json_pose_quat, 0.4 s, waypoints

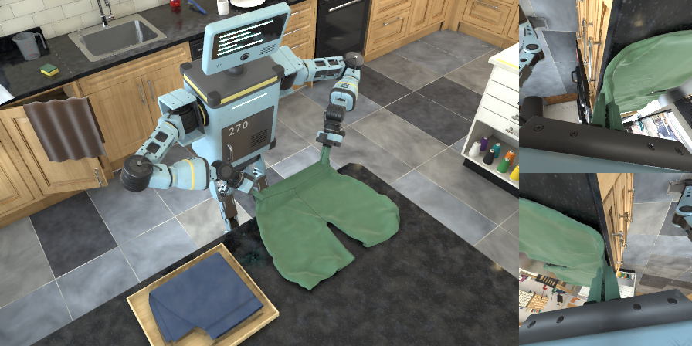R 334 -126 1003, 34 55 -76, -91 0 -41, 3. L 336 202 1008, 32 -57 -75, 91 -2 40, 3. Base. Camera 1294 -764 2229, -60 40 -69, 59 81 -4
{"right": {"position": [0.334, -0.126, 1.003], "rotation": [0.340, -0.706, 0.619, 0.060], "gripper": 0.003}, "left": {"position": [0.336, 0.202, 1.008], "rotation": [0.345, 0.710, 0.610, -0.070], "gripper": 0.003}, "base": [0.000, 0.000, 0.000]}

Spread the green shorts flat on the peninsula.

{"right": {"position": [0.347, -0.127, 1.049], "rotation": [0.350, -0.707, 0.613, 0.048]}, "left": {"position": [0.348, 0.203, 1.053], "rotation": [0.352, 0.712, 0.605, -0.057], "gripper": 0.000}}
